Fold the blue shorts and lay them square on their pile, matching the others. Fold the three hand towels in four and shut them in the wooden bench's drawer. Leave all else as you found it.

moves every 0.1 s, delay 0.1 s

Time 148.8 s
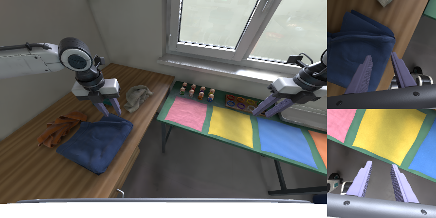C549 R608592319497600509599504487043e637529244 L446594323497600509599502514043e385521277 E500550

B506500532
R499500501499499500500 B508500544
L499500500 B510500554
R499500501 B511501562
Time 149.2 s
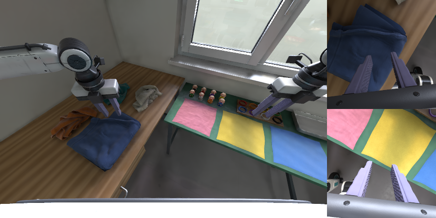C549 R608592320497600508599504488043e637529245 L446594322497600509599502514043e385521276 E500550

R499500501 L499500500 B513501568
B514501573
R499500501 B514501576
B514501576
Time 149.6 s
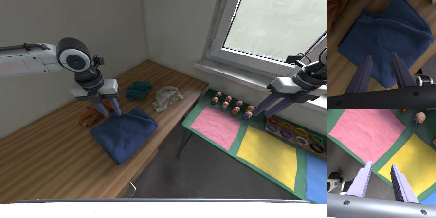C550 R607592320497600508599504488043e637529245 L446594322497600509599502514043e385521276 E500550

B513501573
B512501569
B512501563
B510500555
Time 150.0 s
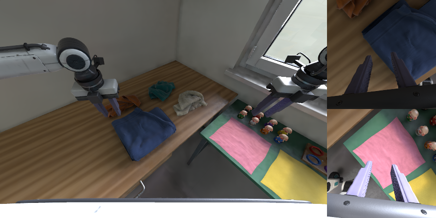C549 R607592320497600507599504488043e637529245 L446594322497600509599502514043e385521276 E500550

R501500500 B508500545
R501499499501500500500 B506500534
R501499499 B504500522
R501500499 L501500500 B502500510
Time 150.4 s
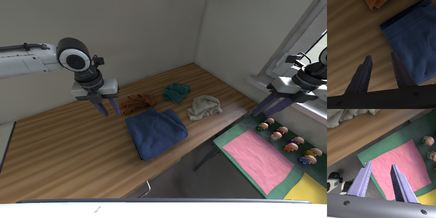C550 R607592320498600508599503488043e637529245 L446594322497600509599502514043e385521276 E500550

hold
L501500500
hold
R500500500
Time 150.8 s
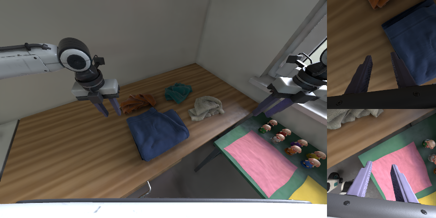C550 R608592319497600508599504488043e637529244 L446594322497600509599502514043e385521276 E500550

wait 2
R500500500 L500503510500501500510
L499506522500503500525
L498508533499505500500
L498510541500506499530
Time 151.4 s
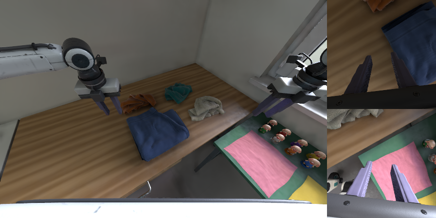C549 R608592319497600508599504488043e637529244 L446596329497600508599502511064e389522280 E500550

L498511544500506499500
L498511545500506499515e521506518
L498511545500506500500e525504519
L498511544501506500515
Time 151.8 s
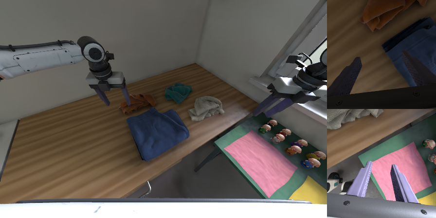C549 R608592320497600508599504488043e637529244 L445601348499600507600501502098e398526288 E500550

L499511544501506500500
L498511543501506499507
L499509535501504500500
L499506524501503500500
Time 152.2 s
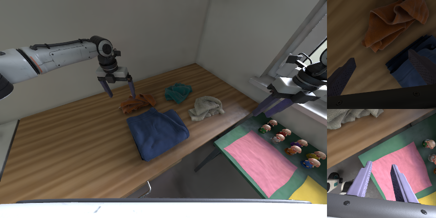C550 R608592319497600508599504488043e637529244 L444606366501600506600500493120e412531296 E500550

L499502513
hold
hold
L500500500
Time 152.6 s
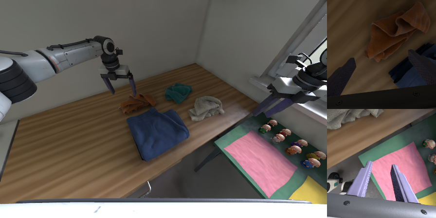C549 R608592320497600508599504488043e637529244 L444607371501600507600499491120e415532297 E500550

L500500500500499500495
L498502500500496500500
L496504499500492500487
L493507499499487500500
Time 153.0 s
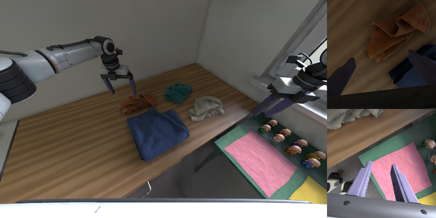C549 R608592320497600508599504488043e637529244 L444607371501600507600500495120e414532297 E500550

L492508498499484500478
L492508498499483500500
Re499500500 L491508498499482499492e500501500
L491508498498482499500
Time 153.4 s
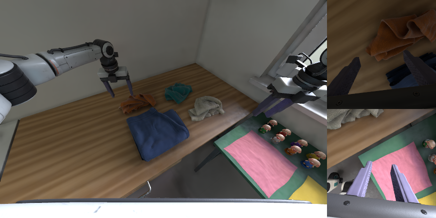C549 R608592320497600508599504488043e637529244 L440611370500600505597499523090e414533297 E500550

L491508499499483500492
L492509498499483500500
L492508498499482499491
L492508498499482499500
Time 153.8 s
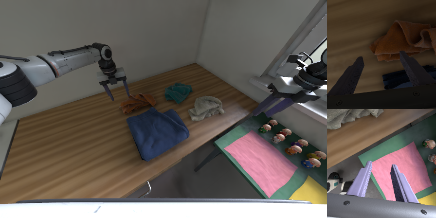C549 R608591320497600508599504488043e637528244 L437614369499600503589499545074e413535296 E500550

L492509498499483500492
L493510499499483500500
L493509499499483500491
L493510498499483500500
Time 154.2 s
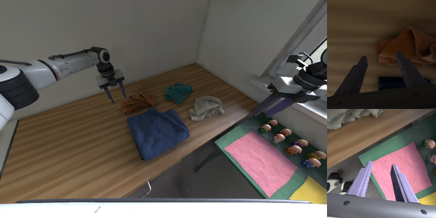C549 R608591320497600508599504488043e637528244 L433618368499600501574500567057e414537296 E500550

L493511498499482499490
L494512499499482499500
L495512500500483500490e502503500
L496513499500483501500
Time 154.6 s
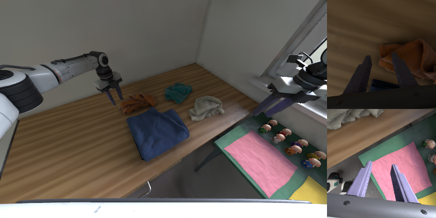C549 R608591320497600508599504488043e637528244 L431623368500600500554500584037e414540296 E500550

L495513500500483500496
L496511500500486500500
L498507500500491500500
L499503500500496500500
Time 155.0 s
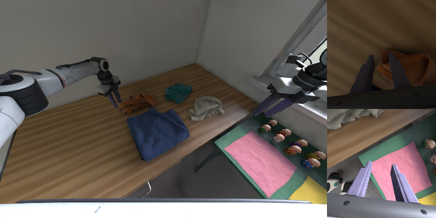C550 R608592319497600508599504488043e637529244 L429629368500600499532501595032e415543296 E500550

L500501500
hold
hold
L499503500501501500500
L499507499501503500500
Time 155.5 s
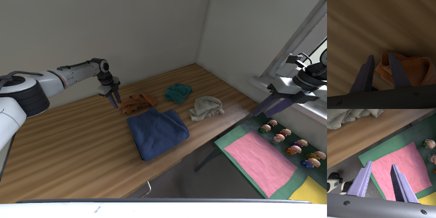C549 R608592319497600508599504488043e637529244 L429629368500600500531501595032e415543296 E500550

L499511499500504500500
L499513499500505500500
L500515499500505500500
L500515500501505500500
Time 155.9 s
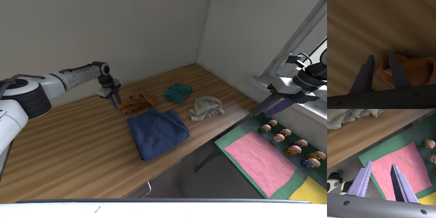C550 R608592319497600508599504488043e637529244 L428634367500600500538500593032e416546296 E500550

L500515500
L499514500500501500500
L500511500
L500509499
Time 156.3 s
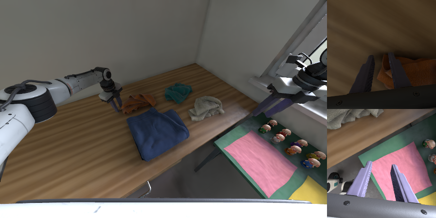C549 R608592320497600508599504488043e637529244 L428640367500600501541500591032e418550296 E500550

hold
hold
hold
hold
hold
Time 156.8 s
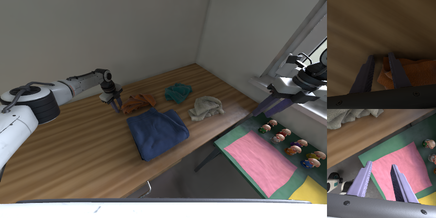C549 R608592320497600508599504488043e637529244 L428641367500600501541499591032e418550296 E500550

L500504499499500500490
L500504500
L501503501499500501482
hold
L500502500500500500493
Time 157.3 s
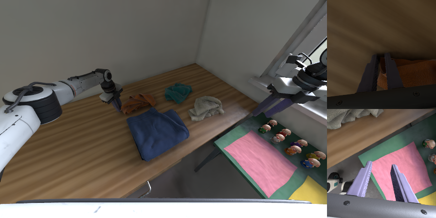C549 R608592320497600508599504488043e637529244 L428641368500600500541500591014e420550297 E500550

L501502501500500500493
L501502501500500500495
hold
hold
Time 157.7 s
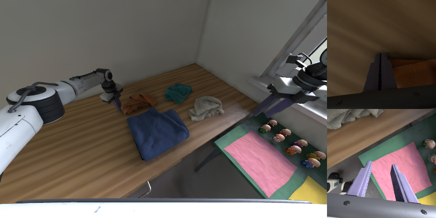C549 R608592320497600508599504488043e637529244 L428641368500600501541499591002e420551297 E500550

hold
L499496499
L498488498
L497480498
